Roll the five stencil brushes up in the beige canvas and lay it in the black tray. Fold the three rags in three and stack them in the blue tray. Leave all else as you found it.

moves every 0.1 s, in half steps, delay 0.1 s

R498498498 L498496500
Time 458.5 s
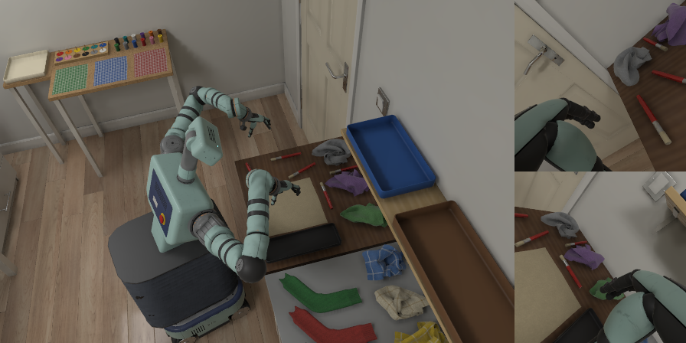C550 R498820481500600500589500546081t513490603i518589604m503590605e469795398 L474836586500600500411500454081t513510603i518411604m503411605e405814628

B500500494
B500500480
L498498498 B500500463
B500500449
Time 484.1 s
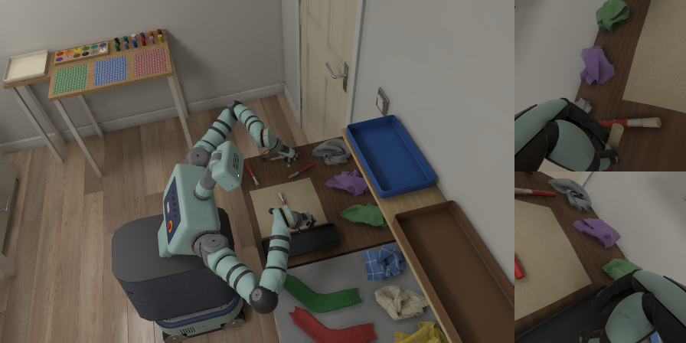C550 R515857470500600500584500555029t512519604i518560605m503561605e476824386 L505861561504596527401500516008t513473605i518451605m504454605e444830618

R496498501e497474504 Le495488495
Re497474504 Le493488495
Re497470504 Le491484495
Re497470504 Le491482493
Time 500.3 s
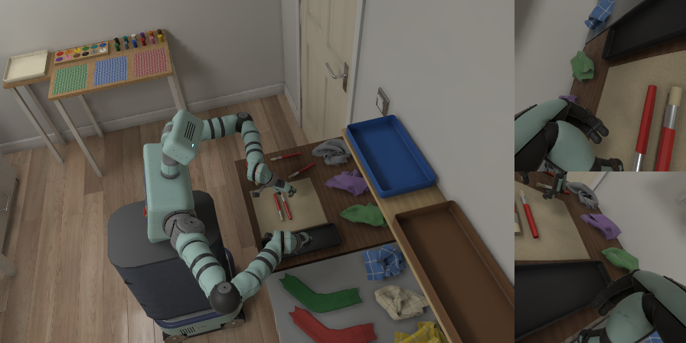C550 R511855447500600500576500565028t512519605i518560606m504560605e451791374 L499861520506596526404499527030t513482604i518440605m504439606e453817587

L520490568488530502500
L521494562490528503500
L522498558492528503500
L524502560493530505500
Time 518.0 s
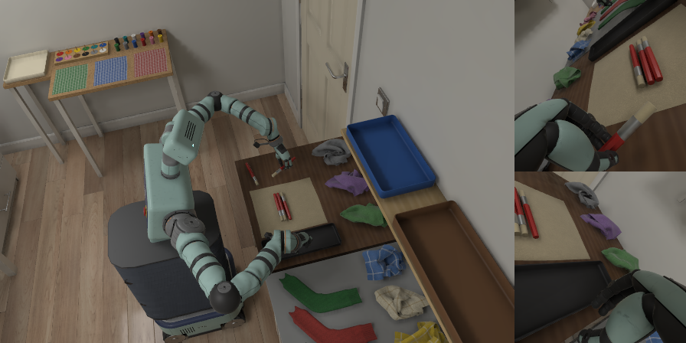C550 R511855447500600499576500565028t512519605i518560606m504560605e451791374 L498864553500600500425500566009t513473604i518452606m504451605e427814616

L494492441498466500500
L494496445500466500500
L496498447500468500500
L496500445498468500500
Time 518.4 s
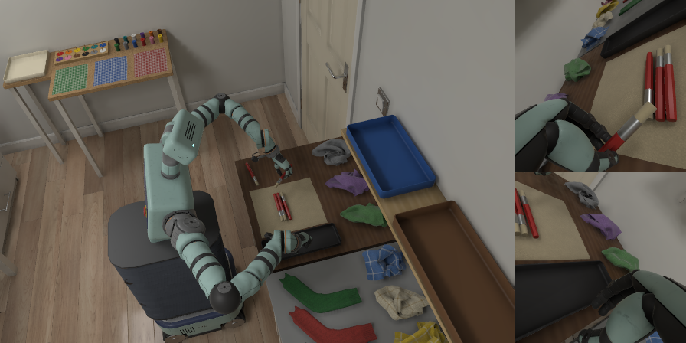C550 R511855447500600499576500565028t512519605i518560606m504560605e451791374 L497864540500600500411500546009t513473604i518452606m504451605e435816611

L496498443498468500500
L494500443500468500500
L496502443500468500500
L496504447500468500500
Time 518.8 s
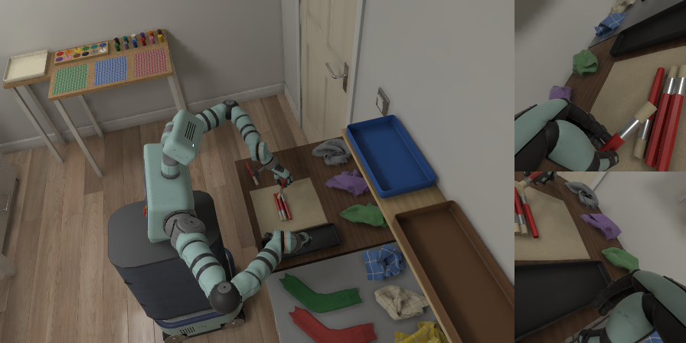C550 R511855447500600499576500565028t512519605i518560606m504560605e451791374 L497864529500600500403500526009t513473604i518452606m504451605e442817603

L497502451500468500500
L496502455500468500500
L495504463500468500500
L496504471498468498500
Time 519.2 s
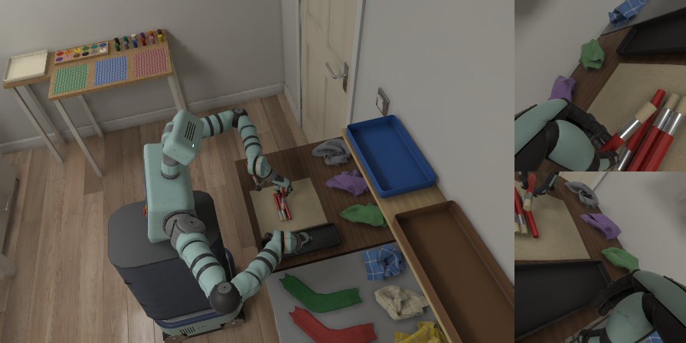C550 R511855447500600499576500565028t512519605i518560606m504560605e451791374 L496866517500600500400500499009t513473604i518452606m504451605e453819588

L497502479498470498500
L498502488500480500500
L497504492
L497506493500498500500
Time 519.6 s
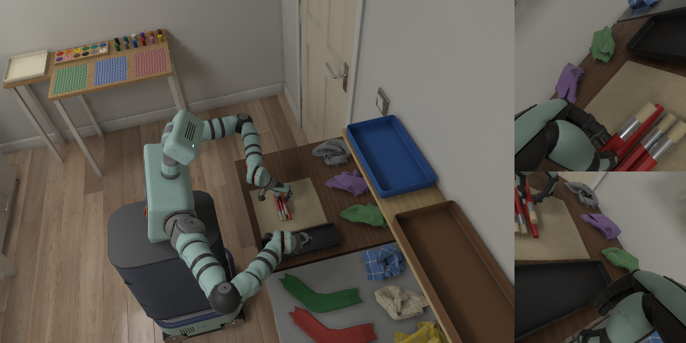C550 R511855447500600500576500565028t512519605i518560606m504560605e451791374 L496867512500600500402500481009t513473604i518452606m504451605e456819581

L497506495500498500500
L497506495500498500500
L499506496500498500500
L498506498500498500500
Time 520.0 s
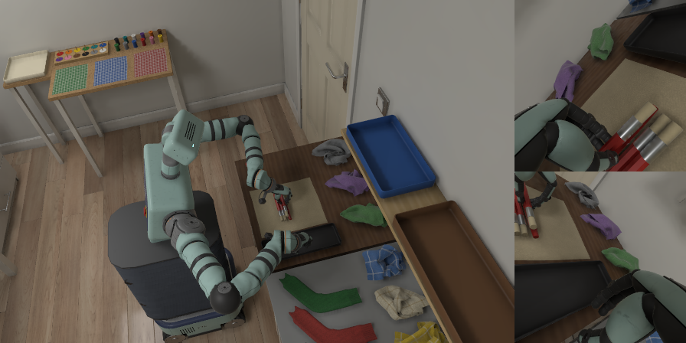C550 R511855447500600500576500565028t512519605i518560606m504560605e451791374 L496869511500600500402500479009t513473604i518452606m504451605e457819580

L496506499500498500500
hold
L498498502
hold
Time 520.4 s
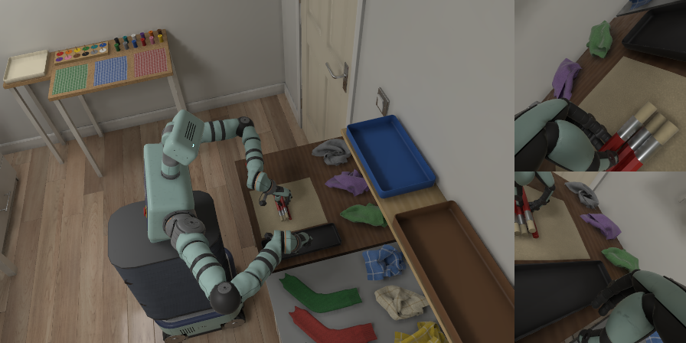C550 R511855447500600500576500565028t512519605i518560606m504560605e451791374 L496871511500600500402500478009t513473604i518452606m504451605e457820579

hold
Lt501489497i499508497m500504498
Lt500496499i500503499m500501499
Lt500501500i500499500m500499500
Lt500501500i500499500m500498500
Lt500502500i500498500m500498500
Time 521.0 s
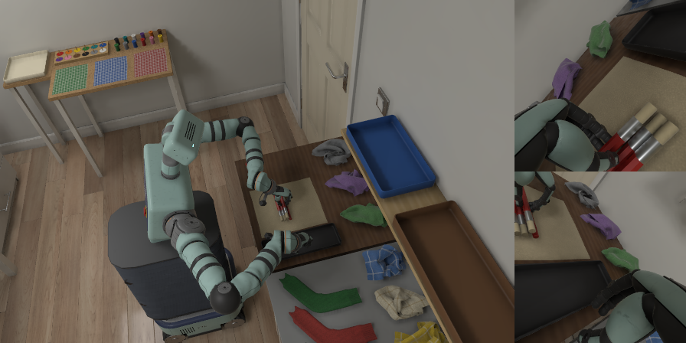C550 R511855447500600500576500565028t512519605i518560606m504560605e451791374 L496871511500600500402500478011t513474605i518451606m504450605e457820579

Lt500502500i500498500m500497500
Lt500503500i500496500m500497500
Li500495500m500497500
Lt501500500
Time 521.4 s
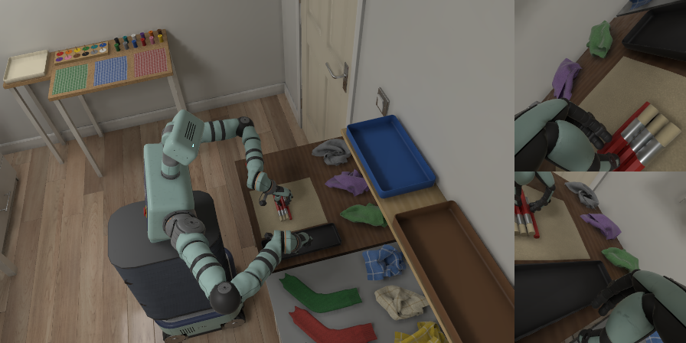C550 R511855447500600500576500565028t512519605i518560606m504560605e451791374 L496871511500600500402500478017t512477605i518447606m504446605e457820579

Lt500499500i500498499
hold
hold
hold
hold
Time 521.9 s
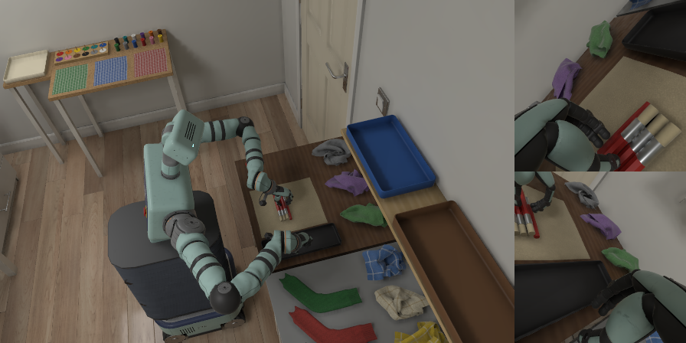C550 R511855447500600500576500565028t512519605i518560606m504560605e451791374 L496871511500600500402500478019t512476605i518444605m503445605e457820579

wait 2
R498490502e504496503 L498490502e496498499
R496472501e500488500 L498474502500498498500e488486498
R496454501500500498500e496480499 L496456501e480470495
R494446501e496478499 L494446499e477464495
R496446499e498478500 L494444499e477466495
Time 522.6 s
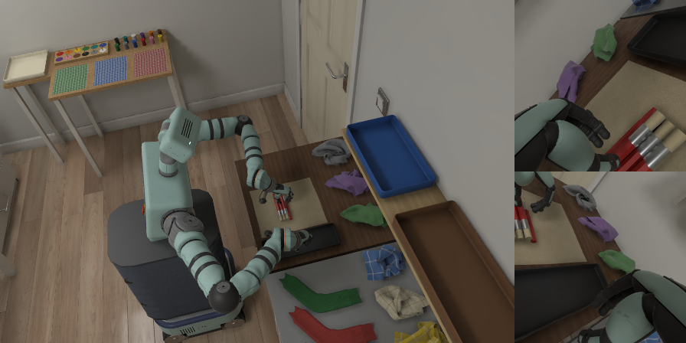C550 R511849447501600500576499565028t512519605i518560606m504560605e450788374 L496866511501600500403501477019t512476605i518444605m503445605e455816578

R500452502e500482502 L498450502e477472495
R500462502e502486502 L500464502e475480494
R500476502500500502500e501492504 L500480502e473490492
R500494502e505504505 L498494502498500502500e480510495
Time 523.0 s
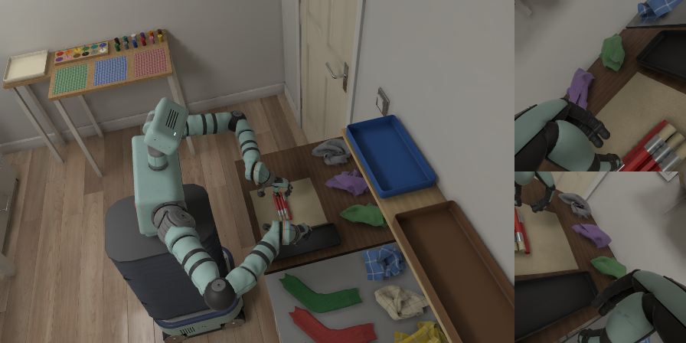C550 R510838447501600500576500565028t512519605i518560606m504560605e448783373 L496854511501600500403501477019t512476605i518444605m503445605e448809576

Re504510503 L498500502
hold
hold
hold
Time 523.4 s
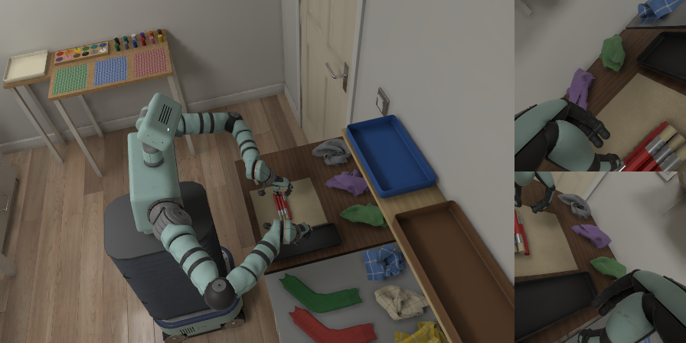C550 R511839447500600500576500565028t512519605i518560606m504560605e449783374 L496855511500600500403500477019t512476605i518444605m503445605e447810576

L475500531500498498500t500504500i500497500m500496500
L455506560500496498500t500506500i500495500m500494500
L449508571500496500500
L451508570500494500500
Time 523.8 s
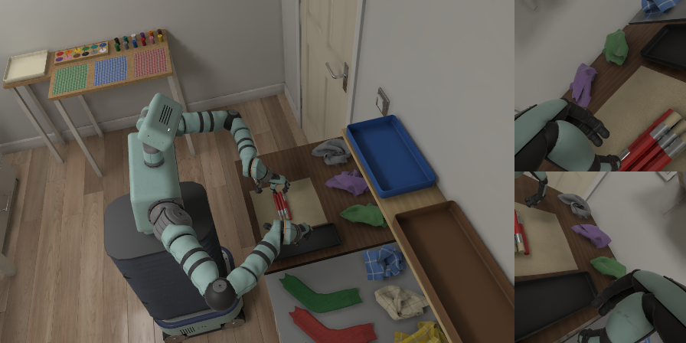C550 R511839447500600500576500565028t512519605i518560606m504560605e449783374 L492856517501600500403500476024t512479605i518442605m503442605e443811583

L454510564502494500500
L457512560502494500500
L457510556500494500500
L460510555500494500500
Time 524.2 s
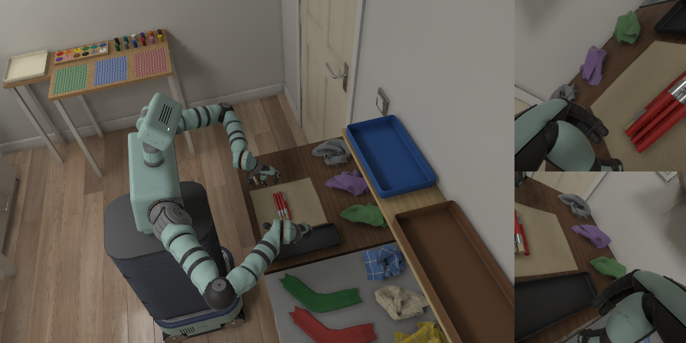C550 R511839447500600500576500565028t512519605i518560606m504560605e448783374 L481859533501600500404501471030t512482605i518440605m503439605e432812599

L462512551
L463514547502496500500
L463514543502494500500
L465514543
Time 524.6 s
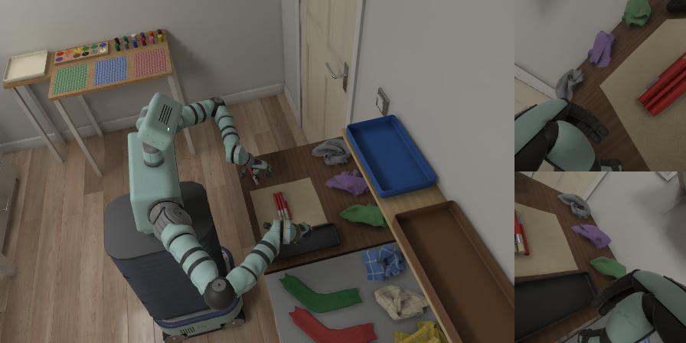C550 R511838447500600500576500565028t512519605i518560606m504560605e448783374 L473863544501600500405501468030t512482605i518439605m503439605e423813607

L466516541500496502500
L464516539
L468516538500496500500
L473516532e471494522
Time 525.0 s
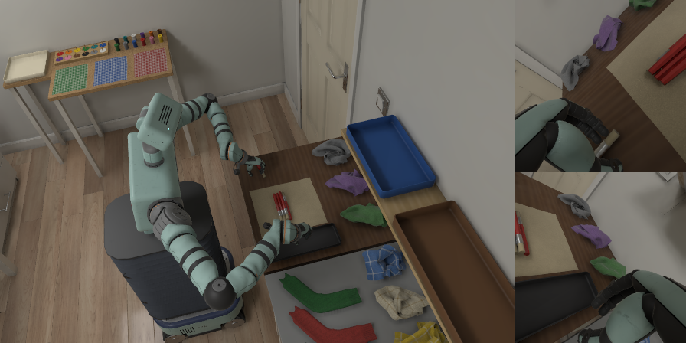C550 R511838447500600500576500565028t512519605i518560606m504560605e449783374 L466866552500600500406500466030t512482605i518439605m503439605e416812613

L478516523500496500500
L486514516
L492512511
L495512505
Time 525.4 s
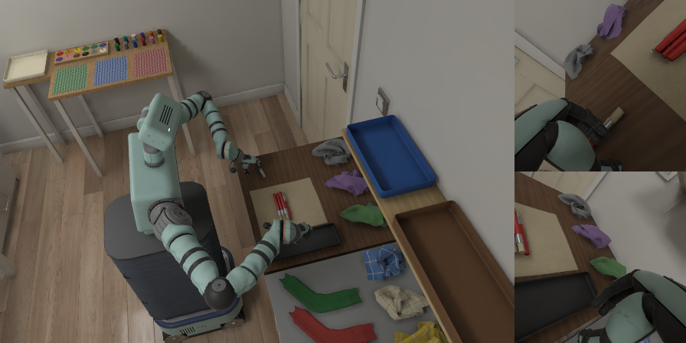C550 R511838447500600500576500565028t512519605i518560606m504560605e449784374 L462871558501600500407501463030t512482605i518439605m503439605e409812616

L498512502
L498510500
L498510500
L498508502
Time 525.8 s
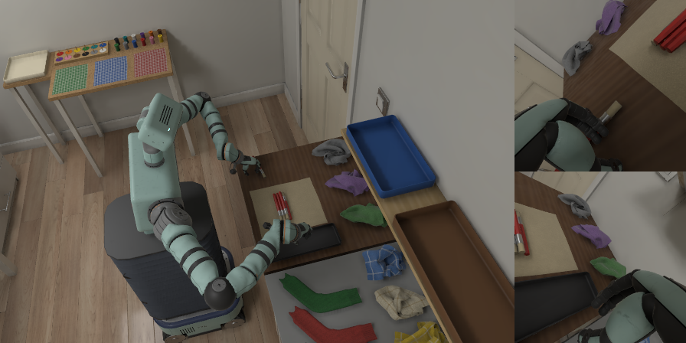C550 R511838447500600500576500565028t512519605i518560606m504560605e449784374 L462873558500600500407501463030t512482605i518439605m503439605e409813616

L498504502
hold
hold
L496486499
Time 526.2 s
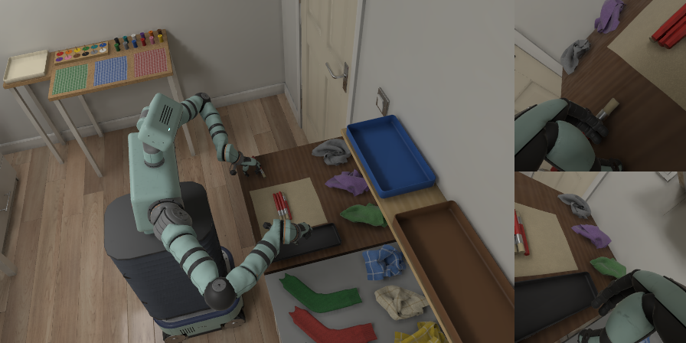C550 R511838447500600500576500565028t512519605i518560606m504560605e449784374 L462875558501600500407501463030t512482604i518439605m503439605e408814616

L496476499
L496474499
L496476499
L496480501
